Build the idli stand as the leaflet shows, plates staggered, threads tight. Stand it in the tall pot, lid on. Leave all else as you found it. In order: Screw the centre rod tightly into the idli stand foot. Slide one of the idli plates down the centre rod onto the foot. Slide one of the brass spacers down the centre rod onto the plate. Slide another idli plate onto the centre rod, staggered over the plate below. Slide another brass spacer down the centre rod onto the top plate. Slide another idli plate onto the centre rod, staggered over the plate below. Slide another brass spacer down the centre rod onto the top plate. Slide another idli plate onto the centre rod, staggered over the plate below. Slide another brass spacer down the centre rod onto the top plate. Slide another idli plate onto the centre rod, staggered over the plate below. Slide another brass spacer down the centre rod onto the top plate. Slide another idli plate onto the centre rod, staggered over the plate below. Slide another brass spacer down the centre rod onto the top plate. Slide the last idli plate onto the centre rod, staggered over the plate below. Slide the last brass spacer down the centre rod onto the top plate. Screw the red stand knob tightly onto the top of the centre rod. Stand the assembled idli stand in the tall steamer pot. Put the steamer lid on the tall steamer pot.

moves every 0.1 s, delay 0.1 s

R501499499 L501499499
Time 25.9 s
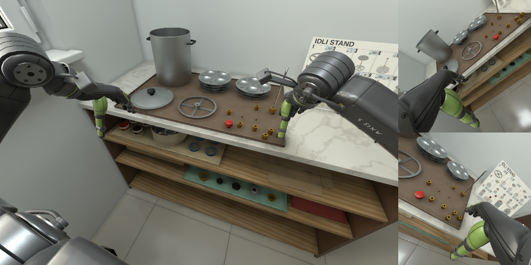C543 R563582347500600501540499592096t515488623i521606624m504606625r487607622l472604602e604559271 L442575341500600500461500408096t515512623i521394624m504394625r487393622l472396602e381572287

hold
Ri501500500r500489501l500498501
R500499498i502500500m501500500r500458494l502476507
Rm502500500r502437467l506446496 L500498498
Rm502500500r503451448l507440468
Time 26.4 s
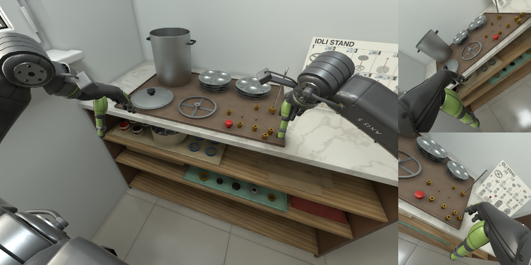C543 R563582347500600500540499592096t515488623i523605624m505606625r487575619l473587608e604559271 L442575341500600500461500408096t515512623i521394624m504394625r487393622l472396602e381572287

Ri501500500l505464455
Rl501490466
Rl500501485
Rr500500498l500501496
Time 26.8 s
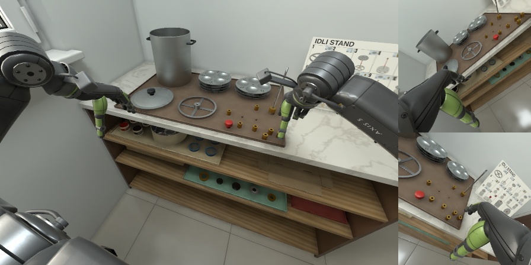C543 R563582347500600500540499592096t515488623i524605624m506606625r490539571l479538564e604559271 L442575341500600500461500408096t515512623i521394624m504394625r487393622l472396602e381572287

Rr500501496l500501497
Rr500501496 Li501500500r500511501l500502501
Rr500500498 Li502500500m501500500r500542494l502524507
Rr500500499 Li502500500m502500500r502563467l506554496
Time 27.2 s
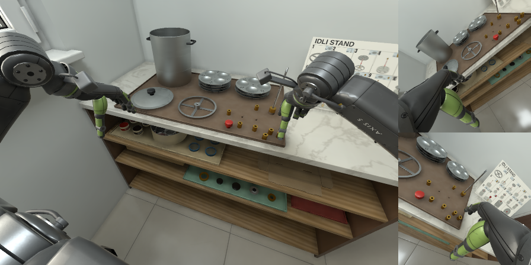C543 R563582347500600500540499592096t515488623i524605624m506606625r490540567l478539560e604559271 L442575341500600500461500408096t515512623i522395624m504394625r487402622l472398604e381572287

Lr503549448l507560468
Lr502521458l505536455
Ll501510466
Ll500499485
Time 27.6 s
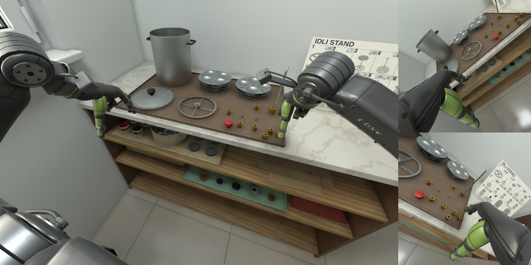C543 R563582347500600500540499592096t515488623i524605624m506606625r490540566l478539559e604559271 L442575341500600500461500408096t515512623i523394624m506394625r490461572l479463569e381572287

Lr500500498
R500496499 L501497499r500500498l500499497
R500491499e499492501 L501491499r500500498e500493500
R501484499e500485500 L500484499r500500498e500486499
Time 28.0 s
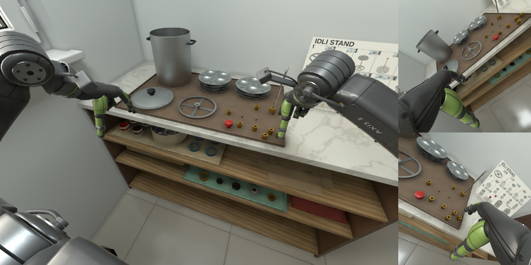C543 R563581347500600500540500592096t515488623i524605624m506606625r490540566l478539559e603559271 L442574341500600500461500408096t515512623i523394624m506394625r490461568l478461560e381572287

R501478499e500479500 L500478498l501500500e500480500
R501475498e499478501 L501475498r500499499e500477501
R500475498e499478501 L501474499r500499499e500476501
R500476499e499478501 L501476499e500478500
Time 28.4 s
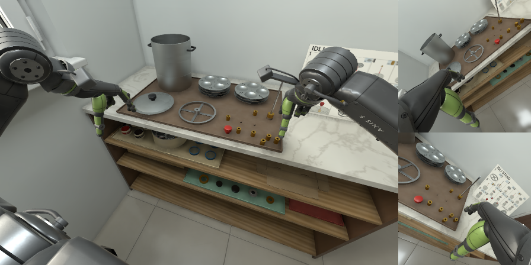C543 R563580347500600500540499592096t515488623i524605624m506606625r490540566l478539559e603559271 L442573341500600500461500408096t515512623i523394624m506394625r490460567l479461560e381572287

R500477499e500478500 L500477498e500479500
R500480499e500481500 L500480498e500482500
R501483498e500484500 L501483498e500484500
R501483498e500484500 L501483499e500484500
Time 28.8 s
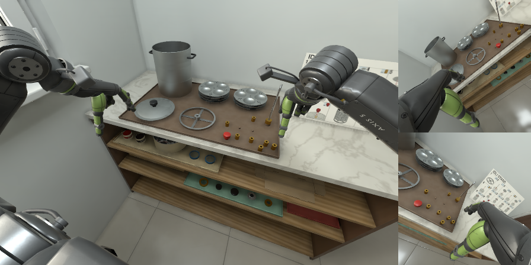C543 R563580347500600500540500592096t515488623i524605624m506606625r490540566l478539559e603558271 L442573341500600499461500408096t515512623i523394624m506394625r490460566l479461560e381571287

R501483498e500484500 L501483499e500484499
R500481499e499482500 L500480499e500482499
R500482499e500481500 L500481498e501483499
R500488498e500486500 L501487498e501489499
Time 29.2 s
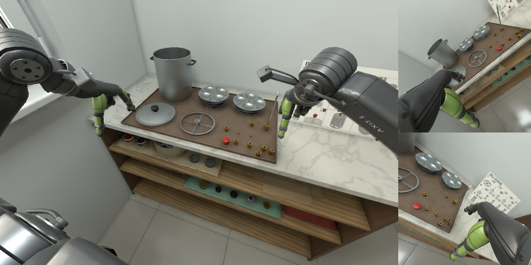C543 R563580347500600501540499592096t515488623i524605624m506606625r490540566l478539559e603559271 L442573341500600500461500408096t515512623i523394624m506394625r490460566l479461560e381572287

R501495498 L501495498e500496499
hold
hold
hold
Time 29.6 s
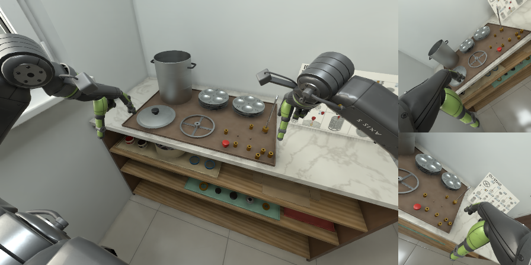C543 R563582347500600500540500592096t515488623i524605624m506606625r490540566l478539559e603559271 L442575341500600499461500408096t515512623i523394624m506394625r490460566l479461560e381572286

hold
B501501501
B506505510
B515512525
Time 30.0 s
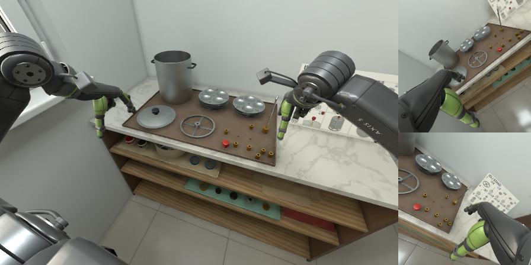C543 R563581347500600501540499592096t515488623i524605624m506606625r490540566l478539559e604559271 L442574341500600500461500408096t515512623i523394624m506394625r490460566l479461560e381572287

B525520541
B533527553
B538532562
B541534567
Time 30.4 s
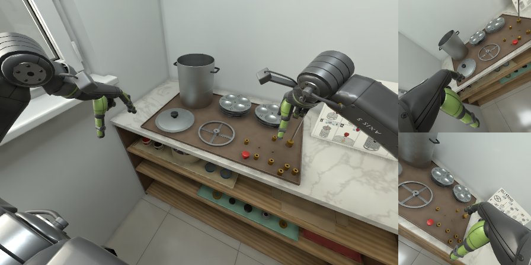C543 R563581348500600501540499592096t515488623i524605624m506606625r490540566l478539559e604559267 L442574342500600500461500408096t515512623i523394624m506394625r490460566l479461560e382572288

B541534567
B538532563
B532528555
B525521543
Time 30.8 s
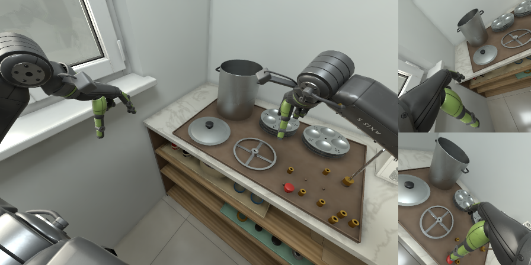C543 R563582346500600500540500592096t515488623i524605624m506606625r490540566l478539559e605558265 L442575340501600499461500408096t515512623i523394624m506394625r490460566l479461560e383572285

B517513528
B507505512
hold
hold
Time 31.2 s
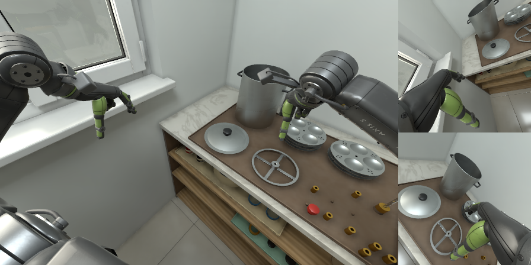C543 R564582346501600500540500592096t515488623i524605624m506606625r490540566l478539559e605558269 L443575340501600499461500408096t515512623i523394624m506394625r490460566l479461560e382572285

hold
hold
hold
hold
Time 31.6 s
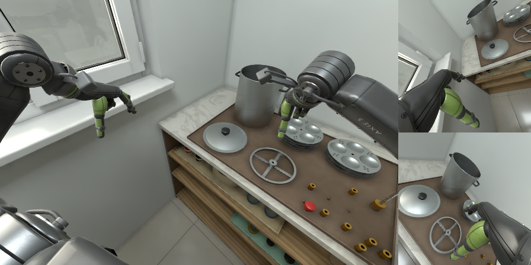C543 R563582347500600500540499592096t515488623i524605624m506606625r490540566l478539559e603559271 L442575341500600500461500408096t515512623i523394624m506394625r490460566l479461560e381572287

hold
hold
hold
hold
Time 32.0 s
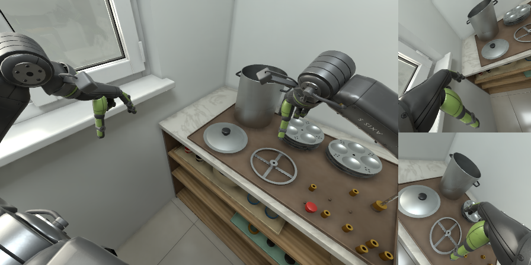C543 R563581347500600501540499592096t515488623i524605624m506606625r490540566l478539559e604559271 L442575341500600500461500408096t515512623i523394624m506394625r490460566l479461560e381572286

hold
L502500500
L505500500500500499500
L508499500500501498500e502500504
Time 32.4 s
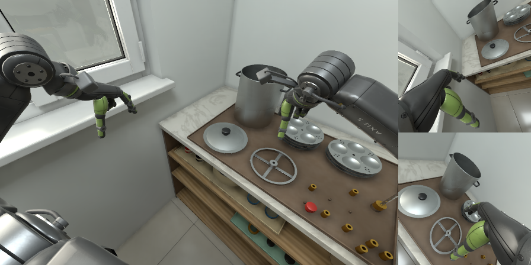C543 R563582347500600500540499592096t515488623i524605624m506606625r490540566l478539559e604559271 L443575341501600500461500408096t515512623i523394624m506394625r490460566l479461560e381572286

L511498500500501498500e503498506
L513499501500501498500e502497506
L514499502500501497500e502497506
L515500502500501497500e502497506
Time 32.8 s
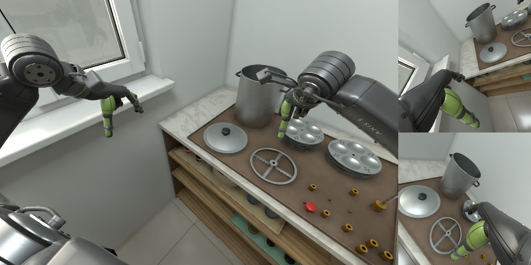C543 R563582347500600500540499592096t515488623i524605624m506606625r490540566l478539559e603558271 L447575342504600499460501408096t515512623i523394624m506394625r490460566l479461560e382571288

L517499502500501497500e502496507
L518499502500501496500e503494507
L518500502500501496500e502494506
L518500501499501496500e504494508
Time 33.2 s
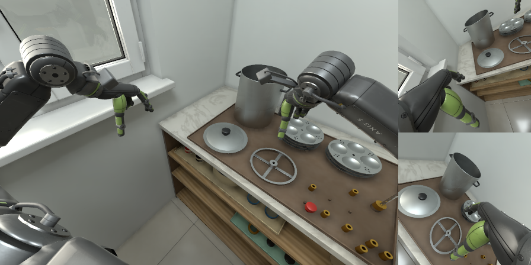C543 R563582347500600500540499592096t515488623i524605624m506606625r490540566l478539559e603559271 L455575344509600499459503409096t515512623i523394624m506394625r490460566l479461560e383568291

L518500501499500496500e502495507
L517500501499500495500e502492505
L516501501499499495500e502491504
L515502501499498496500e500491503
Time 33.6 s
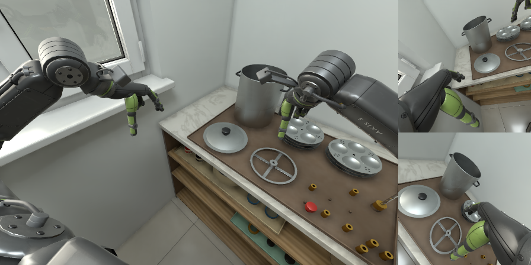C543 R563581347500600500540499592096t515488623i524605624m506606625r490540566l478539559e603559271 L463576345515599497459504409096t515512623i523394624m506394625r490460566l479461560e384565294

L514502501498498496500e501491504
L512502501498498495500e499492501
L509503501498498495500e500491500
L508503501498497495500e499490500
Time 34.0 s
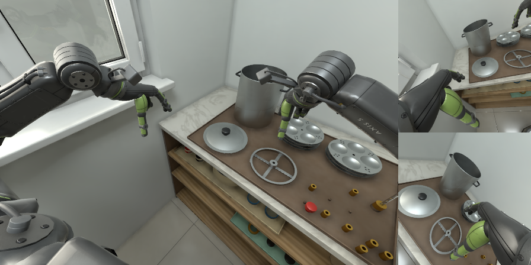C543 R563582347500600500540499592096t515488623i524605624m506606625r490540566l478539559e603559271 L468578346522597495462504408096t515512623i523394624m506394625r490460566l479461560e384560295

L507503501498496495500e499492499
L505503501498496496500e498494499
Re500499501 L504504501497497496500e498494498
L503503501497497495500e498496498
